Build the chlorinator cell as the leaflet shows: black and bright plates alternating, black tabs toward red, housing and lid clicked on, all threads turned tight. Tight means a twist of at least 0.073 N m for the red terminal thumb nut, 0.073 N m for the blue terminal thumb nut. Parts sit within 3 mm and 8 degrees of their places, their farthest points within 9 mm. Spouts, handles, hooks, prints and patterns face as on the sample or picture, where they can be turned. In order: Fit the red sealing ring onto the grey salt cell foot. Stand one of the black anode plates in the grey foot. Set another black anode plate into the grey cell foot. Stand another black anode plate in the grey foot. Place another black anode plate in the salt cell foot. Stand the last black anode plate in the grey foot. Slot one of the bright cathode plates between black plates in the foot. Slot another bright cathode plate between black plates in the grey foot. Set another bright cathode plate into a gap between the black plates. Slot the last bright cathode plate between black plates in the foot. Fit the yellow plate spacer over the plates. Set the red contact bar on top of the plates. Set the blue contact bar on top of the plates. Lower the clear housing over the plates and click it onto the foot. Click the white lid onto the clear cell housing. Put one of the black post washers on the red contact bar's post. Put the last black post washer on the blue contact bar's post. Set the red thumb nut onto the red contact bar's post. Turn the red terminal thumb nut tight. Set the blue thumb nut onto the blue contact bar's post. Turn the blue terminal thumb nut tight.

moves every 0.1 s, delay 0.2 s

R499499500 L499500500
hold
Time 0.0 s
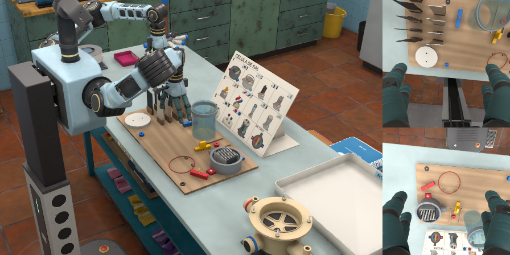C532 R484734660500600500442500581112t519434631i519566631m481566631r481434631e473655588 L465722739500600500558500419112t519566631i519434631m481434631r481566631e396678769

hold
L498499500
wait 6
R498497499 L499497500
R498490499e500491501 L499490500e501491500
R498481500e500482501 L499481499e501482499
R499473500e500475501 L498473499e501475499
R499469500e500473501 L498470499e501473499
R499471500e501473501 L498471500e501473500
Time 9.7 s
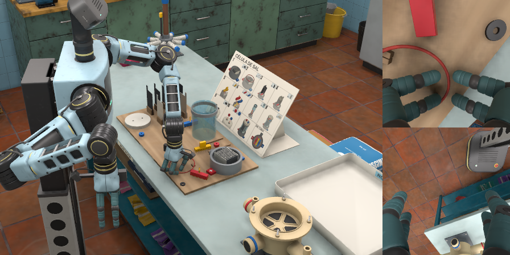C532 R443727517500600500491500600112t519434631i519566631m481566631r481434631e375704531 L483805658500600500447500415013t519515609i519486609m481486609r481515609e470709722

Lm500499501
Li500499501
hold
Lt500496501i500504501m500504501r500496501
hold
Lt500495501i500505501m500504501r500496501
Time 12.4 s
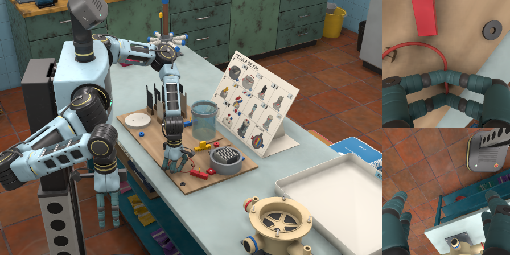C532 R443727517500600500491500600112t519434631i519566631m481566631r481434631e375704531 L483802658500600499447500415000t519503609i519493609m481495609r481505609e471708723

L501458501500501500500
L510449502500503500500
L522444504501506500500
L537447506501509501500
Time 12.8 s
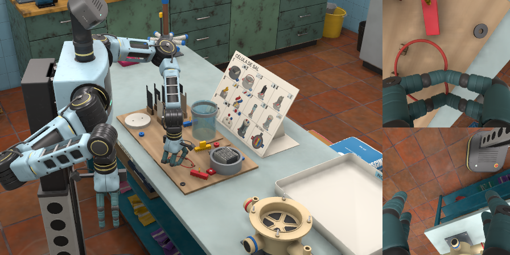C532 R443727517500600500491500600112t519434631i519566631m481566631r481434631e375704531 L483793658501600499447500415000t519503609i519493609m481495609r481505609e471703725

L548452508501512501500
L556459509500514501500
L561463510500515500500
L564470511500515500500
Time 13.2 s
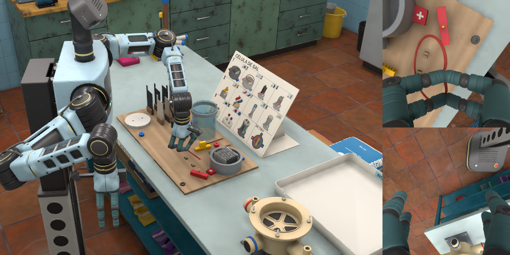C532 R443727517500600500491500600112t519434631i519566631m481566631r481434631e375704531 L491778659501600500441500419000t519503609i519493609m481495609r481505609e471694727

L565477511500515500500
L563485511500514499500
L558491510500513499500
L547497508500510499500
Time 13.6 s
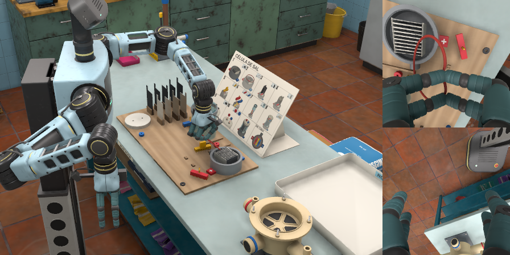C532 R443727517500600500491500600112t519434631i519566631m481566631r481434631e375704531 L513766662499600500428500431000t519503609i519494609m481495609r481505609e473690724

L534500507500508499500
L520502504
hold
hold
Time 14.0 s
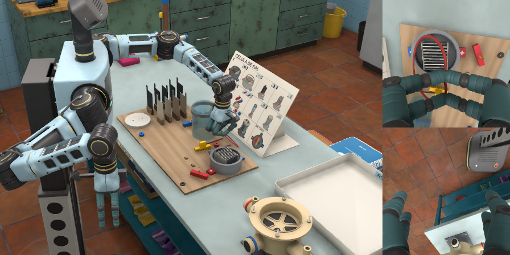C532 R443727517500600500491500600112t519434631i519566631m481566631r481434631e375704531 L529764665499600500420499440000t519503609i519494609m481495609r481505609e476692716

hold
hold
L500499501500500499500
hold
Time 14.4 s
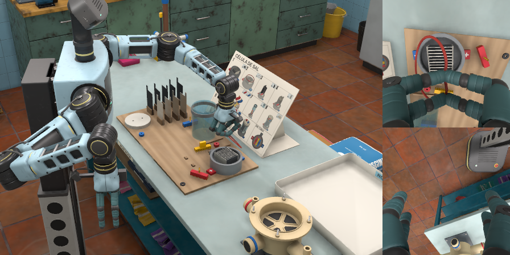C532 R443727517500600500491500600112t519434631i519566631m481566631r481434631e375704531 L532765665500600500419500442000t519503609i519494609m481495609r481505609e476692715

L499500501
L495506501500499500500
L492512501500498500500
L492520500
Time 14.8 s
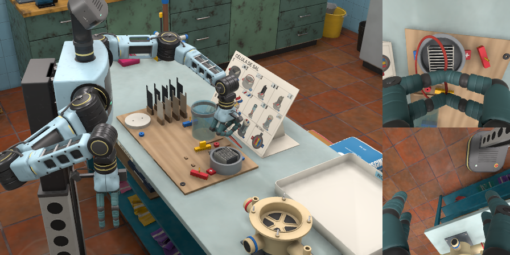C532 R443727517500600500491500600112t519434631i519566631m481566631r481434631e375704531 L532765665500600500419500442000t519503609i519494609m481495609r481505609e476692715

L494525500
L496528500
L497529500
L495528499
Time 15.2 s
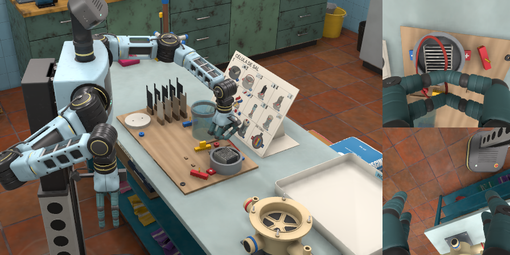C532 R443727517500600500491500600112t519434631i519566631m481566631r481434631e375704531 L530770665500600500420500440000t519503609i519494609m481495609r481505609e476694715

L492527496
L489525494
L488523492
L488521493
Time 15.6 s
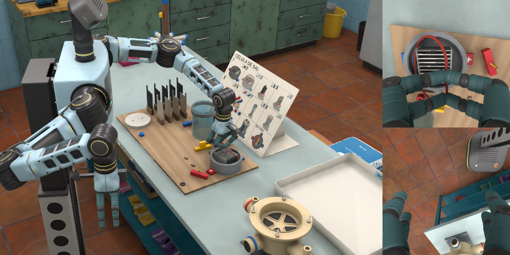C532 R443727517500600500491500600112t519434631i519566631m481566631r481434631e375704531 L529779664500600500420500440000t519503609i519494609m481495609r481505609e476699713

L490519494e500507494
L491517495e500505495
L493515496
L495510498
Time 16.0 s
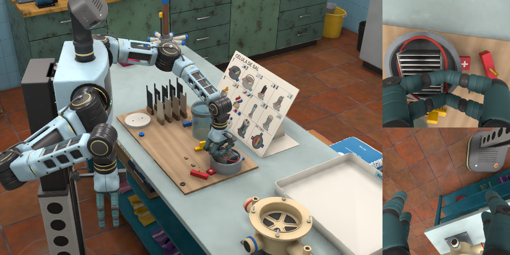C532 R443727517500600500491500600112t519434631i519566631m481566631r481434631e375704531 L526786662500600500420500440000t519503609i519494609m481495609r481505609e476702712

L497505499
hold
hold
hold
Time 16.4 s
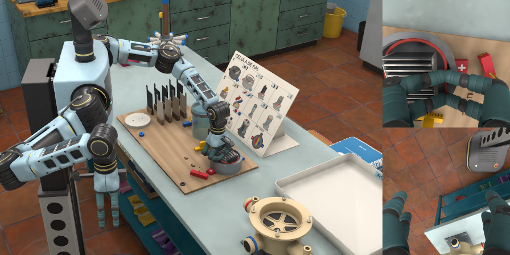C532 R443727517500600500491500600112t519434631i519566631m481566631r481434631e375704531 L525790661500600500420500440000t519503609i519494609m481495609r481505609e476703710

Li500521479m500520479r500480479
Lt500491490i500516485m500515485r500485485
Lt500502497i500503495m500502495r500498495
Lt500510499i500493499m500492499r500508499
Lt500511500i500491500m500491500r500510500
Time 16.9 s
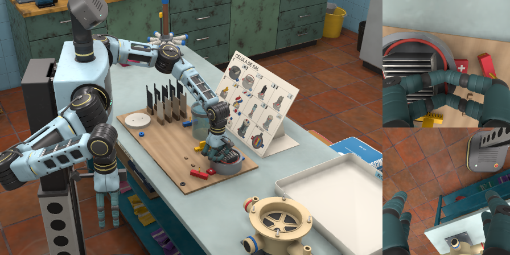C532 R443727517500600500491500600112t519434631i519566631m481566631r481434631e375704531 L525790661500600500420500440000t519504609i519494609m481495609r481505609e476704710

Lt500508501i500492501r500508501
Lt500503501i500496501
hold
L499499501
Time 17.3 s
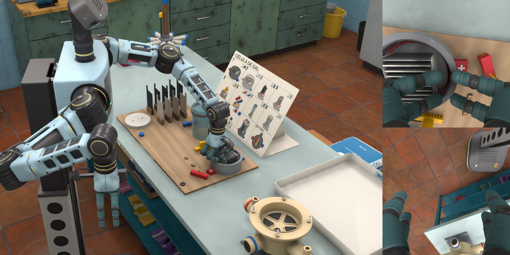C532 R443727517500600500491500600112t519434631i519566631m481566631r481434631e375704531 L525790661500600500420500440012t519514609i519487608m481487609r481514609e476704710

L499494501i500499501
L499487501
L499477501
L499469501
L499464501
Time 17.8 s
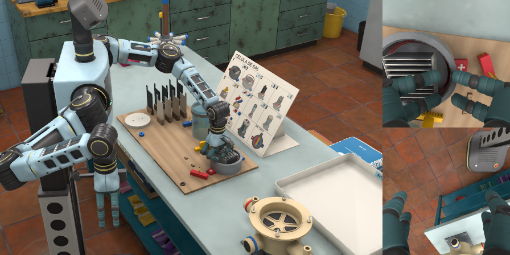C532 R443727517500600500491500600112t519434631i519566631m481566631r481434631e375704531 L525789661500600500420500440013t519514609i519486609m481486609r481514609e476703711

L499464501
L499469501
L499477501
L499485501
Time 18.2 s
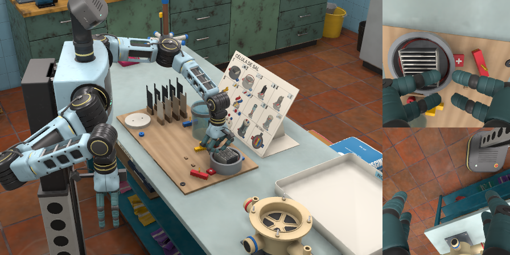C532 R443727517500600500491500600112t519434631i519566631m481566631r481434631e375704531 L525779661501600500420501440013t519514609i519485609m481486609r481515609e476697714

hold
hold
hold
hold
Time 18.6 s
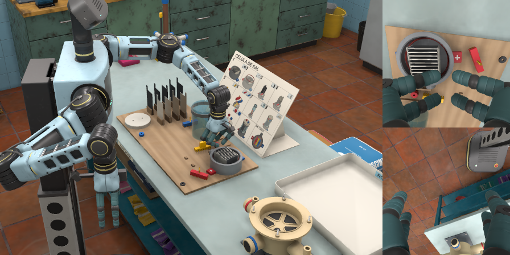C532 R443727517500600500491500600112t519434631i519566631m481566631r481434631e375704531 L525773661500600500420500440013t519514609i519485609m481486609r481515609e476694715

hold
Lt500506507i500495507m500494507r500505507
Lt500520519i500479519m500479519r500521519
Lt500538522i500460522m500460522r500540522
Lt500544514i500459516m500459516r500542516
Lt500531504i500466505m500466505r500534505
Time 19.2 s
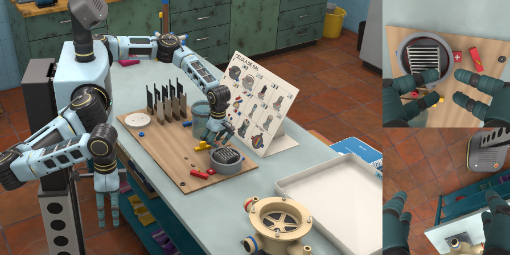C532 R443727517500600500491500600112t519434631i519566631m481566631r481434631e375704531 L525773661500600500420500440025t519521618i519480617m481480616r481520616e476694715

Lt500516498
Lt500505499
hold
L498499502500499500500t500494500i500505500m500506500r500494500
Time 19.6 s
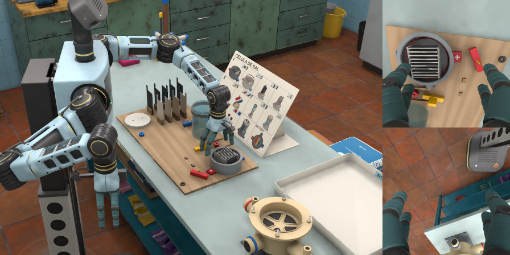C532 R443727517500600500491500600112t519434631i519566631m481566631r481434631e375704531 L525773661500600500420500440111t519564632i519437632m481437632r481563632e476694715

L495497508500494500500t500488500i500512500m500512500r500488500
L492493517500487500500t500489500m500512500r500488500
L486488530500478500500t500489500i500510500m500511500r500489500
L481484543500469500500t500489500i500510500m500511500r500489500
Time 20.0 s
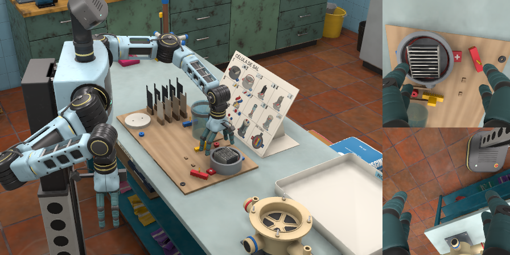C532 R443727517500600500491500600112t519434631i519566631m481566631r481434631e375704531 L524772661500600500421500439104t519560631i519439632m481440631r481560632e476694716

L476480553500461500500t500489500i500510500m500511500r500489500
L473478559500456500500t500489500i500510500m500511500r500489500
L471477563500453500500t500489500i500510500m500511500r500489500
L470479565500451500500t500489500i500510500m500511500r500489500
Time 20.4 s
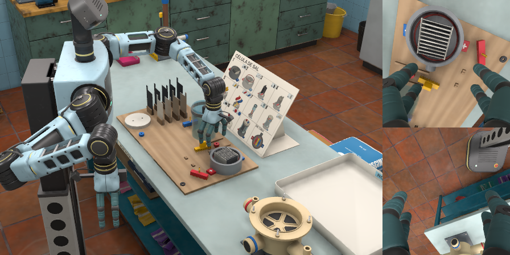C532 R443727517500600500491500600112t519434631i519566631m481566631r481434631e375704531 L520768672501600500441501419078t519546631i519452632m481453631r481547631e471691728

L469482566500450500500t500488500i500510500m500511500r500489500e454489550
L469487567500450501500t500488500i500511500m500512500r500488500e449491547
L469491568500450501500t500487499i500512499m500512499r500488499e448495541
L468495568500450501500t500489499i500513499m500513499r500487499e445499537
